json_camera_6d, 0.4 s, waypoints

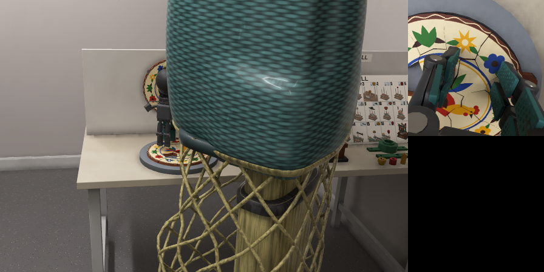R -145 11 1755, -5 93 36, 26 -34 90, 51. Base. Camera 711, 4 -93 -36
{"arm": {"position": [-0.145, 0.011, 1.755], "rotation": [-0.964, -0.136, 0.227, 0.261, -0.339, 0.904], "gripper": 0.051}, "base": [0.000, 0.000, 0.000]}

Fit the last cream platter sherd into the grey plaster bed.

{"arm": {"position": [-0.184, -0.138, 1.735], "rotation": [-0.964, -0.136, 0.227, 0.261, -0.339, 0.904], "gripper": 0.066}, "base": [0.000, 0.000, 0.000]}
